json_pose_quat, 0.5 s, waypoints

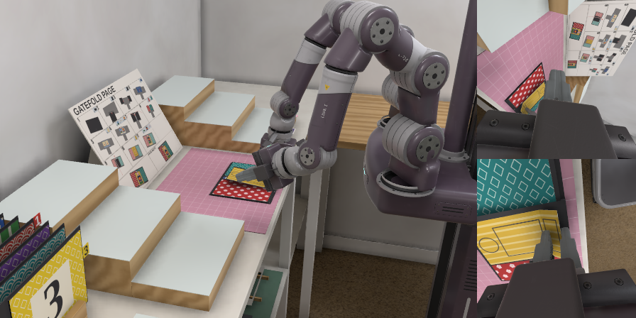R 403 -36 29, 10 -1 -100, -99 3 -10, 15. L 432 234 156, 78 -37 -50, 45 -22 87, 0. Base. Camera 189 1340 713, 21 -89 -41, -97 -23 2
{"right": {"position": [0.403, -0.036, 0.029], "rotation": [0.031, -0.695, 0.718, -0.037], "gripper": 0.015}, "left": {"position": [0.432, 0.234, 0.156], "rotation": [0.422, 0.733, 0.462, 0.267], "gripper": 0.000}, "base": [0.000, 0.000, 0.000]}

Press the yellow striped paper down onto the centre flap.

{"right": {"position": [0.399, -0.036, 0.017], "rotation": [-0.004, -0.696, 0.718, 0.003]}, "left": {"rotation": [0.422, 0.733, 0.462, 0.268]}}
